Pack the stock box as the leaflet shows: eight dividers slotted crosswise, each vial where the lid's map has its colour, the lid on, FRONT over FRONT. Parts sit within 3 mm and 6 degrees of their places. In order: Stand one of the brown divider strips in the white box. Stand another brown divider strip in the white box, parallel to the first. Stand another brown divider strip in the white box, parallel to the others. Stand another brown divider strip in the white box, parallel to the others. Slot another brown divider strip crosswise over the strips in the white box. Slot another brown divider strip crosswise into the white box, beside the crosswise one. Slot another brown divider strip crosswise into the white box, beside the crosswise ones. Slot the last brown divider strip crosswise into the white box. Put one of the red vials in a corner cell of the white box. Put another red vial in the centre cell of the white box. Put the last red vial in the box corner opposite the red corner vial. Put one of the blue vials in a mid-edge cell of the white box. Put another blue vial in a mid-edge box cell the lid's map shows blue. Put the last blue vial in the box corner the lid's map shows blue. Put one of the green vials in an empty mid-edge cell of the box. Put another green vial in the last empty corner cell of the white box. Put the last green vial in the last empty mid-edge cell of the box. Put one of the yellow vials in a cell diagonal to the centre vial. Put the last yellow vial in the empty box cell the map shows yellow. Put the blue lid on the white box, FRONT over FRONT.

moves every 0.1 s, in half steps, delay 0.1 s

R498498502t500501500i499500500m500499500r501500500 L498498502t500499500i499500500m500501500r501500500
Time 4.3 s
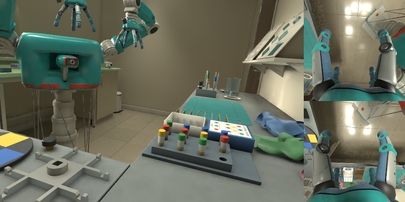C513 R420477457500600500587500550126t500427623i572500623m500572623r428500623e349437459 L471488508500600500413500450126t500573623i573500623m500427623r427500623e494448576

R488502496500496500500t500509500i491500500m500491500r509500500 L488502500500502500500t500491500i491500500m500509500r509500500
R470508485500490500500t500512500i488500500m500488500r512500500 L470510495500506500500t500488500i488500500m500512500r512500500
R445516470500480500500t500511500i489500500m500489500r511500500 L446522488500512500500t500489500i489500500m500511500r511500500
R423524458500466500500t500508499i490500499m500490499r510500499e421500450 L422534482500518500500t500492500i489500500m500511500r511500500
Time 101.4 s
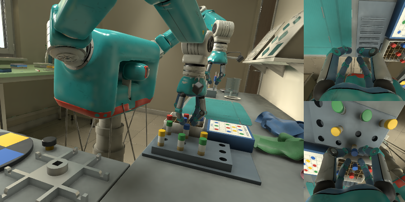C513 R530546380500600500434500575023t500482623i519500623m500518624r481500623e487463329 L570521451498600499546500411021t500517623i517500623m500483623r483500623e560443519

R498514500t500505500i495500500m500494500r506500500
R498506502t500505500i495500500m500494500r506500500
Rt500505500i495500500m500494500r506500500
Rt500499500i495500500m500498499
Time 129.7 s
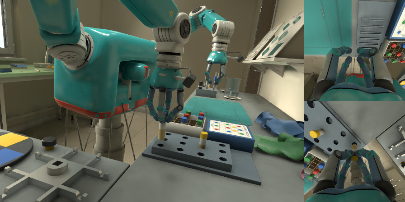C513 R512531365501600500405501532012t500489622i512500622m500515623r486500623e460456319 L570521451498600499546500411021t500517623i517500623m500483623r483500623e560443519

R535456545
R554482566
R566494582e596484559
R571500590e598488569
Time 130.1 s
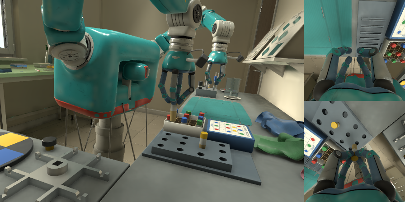C513 R524528380500600499405500531012t500489622i512500622m500515623r486500623e474452328 L570521451498600499546500411021t500517623i517500623m500483623r483500623e560443519

R569500588e590496573
R564502582e580504568
R558506572e568510562
R535520545e545514539
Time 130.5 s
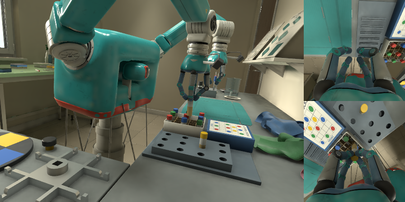C513 R537530397500600499405500531012t500489622i511500622m500515623r486500623e492452343 L570521451498600499546500411021t500517623i517500623m500483623r483500623e560443519

R513530518e524516517
R502522502
hold
Rt500510494i484501490r520501488
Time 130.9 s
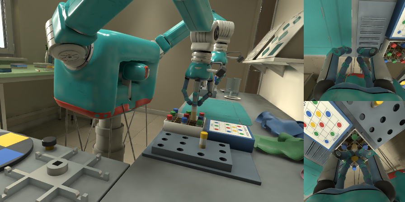C513 R538534398500600499405500531012t500489622i512500622m500515623r486500623e495454345 L570521451498600499546500411021t500517623i517500623m500483623r483500623e560443519

Ri484501490r520501488
R498498500502500500500i483501490m499481488r520501488
R498504500506502502500
R500512498508502504500
R500522498i483501490m499481489r520501488
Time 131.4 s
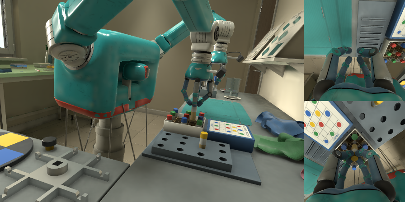C513 R538535397498600503405498532012t500489622i512500622m500514622r486500623e496456343 L570521451498600499546500411021t500517623i517500623m500483623r483500623e560443519

R498528500502500502500
R496534502
R498536502
R498532500i484501490m499481489r520501488e512512506
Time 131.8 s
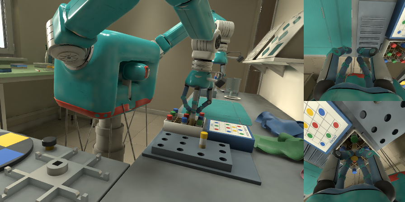C513 R538543397497600504405496532012t500489622i512500622m500514622r486500623e498461343 L570521451498600499546500411021t500517623i517500623m500483623r483500623e560443519

R498526500i484501490m499481489r520501488
R498514502i484501490m499481489r520501488
Ri484501490m499481489r520501488
Ri484501491m499481490r520501488
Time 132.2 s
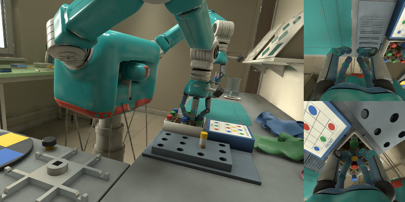C513 R538547398497600504405496532012t500489622i512500622m500514622r486500623e499462343 L570521451498600499546500411021t500517623i517500623m500483623r483500623e560443519

Ri484501490m499481489r520501488
Rt500508496i487501493m499486492r515501491
R500498500t500503499i496500498m500495498r505500498
R500500500t500499500i501500500m500501500r499500500
Rt500498500i502500500m500502500r498500500
Rt500497500i503500500m500503500r497500500
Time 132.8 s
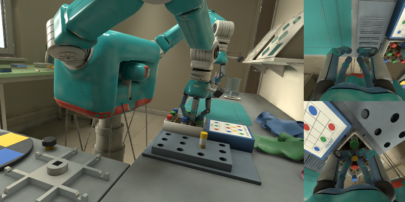C513 R538547398498600504405496532016t500487622i514500622m500517623r485500623e499462343 L570521451498600499546500411021t500517623i517500623m500483623r483500623e560443519

Rt500496500i504500500m500504500r496500500
Rt500493500i507500500m500506500r494500500
R498494500t500493500m500504500
R498488500
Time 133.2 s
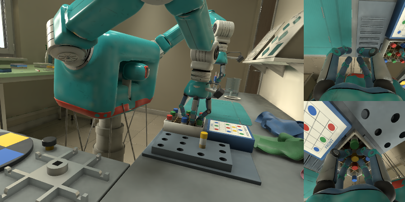C513 R538547397497600504405496532028t500480622i519500622m500521623r480500623e499462343 L570521451498600499546500411021t500517623i517500623m500483623r483500623e560443519

R498474502i503500501
R498460498t500499501
R499458478
R501466454498500500500e471486473
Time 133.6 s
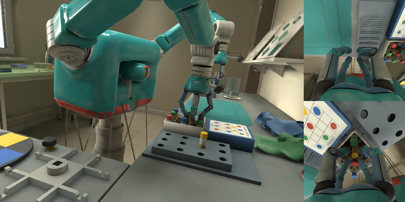C513 R538541397498600504405496532031t500478623i522500623m500522623r478500623e496459341 L570521451498600499546500411021t500517623i517500623m500483623r483500623e560443519

R500482426496500498500e461492461
R501496406496500498500e455502451
R499504398496500498500e455512449
R499508404e461514457
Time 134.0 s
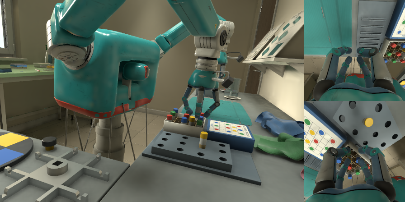C513 R539539380499600502405498532031t500478623i522500623m500522623r478500623e487459332 L570521451498600499546500411021t500517623i517500623m500483623r483500623e560443519

R500514432
R499518460498500500500
R499512482
hold
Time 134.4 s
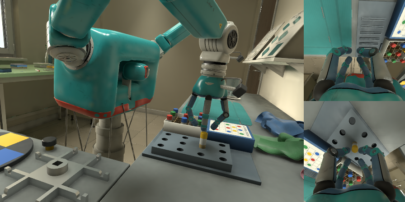C513 R539542366499600501405499532031t500478623i522500623m500522623r478500623e483462327 L570522451498600499546500411021t500517623i517500623m500483623r483500623e560443519

hold
hold
R500510502t500506499i495500500m500496500r505500500
R502522502498498498500
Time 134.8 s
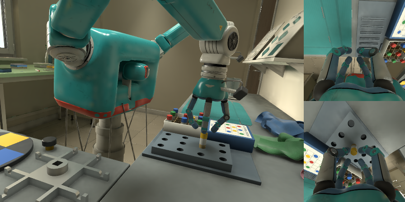C513 R539544366499600500405499532026t500481623i520500623m500521623r480500623e484463327 L570521451498600499546500411021t500517623i517500623m500483623r483500623e560443519

R500522500t500505500i495500500r505500500
R498514502t500504500i495500500m500496500r505500500
R498506502t500504500i495500500m500496500r505500500
Rt500505500i495500500m500496500r505500500
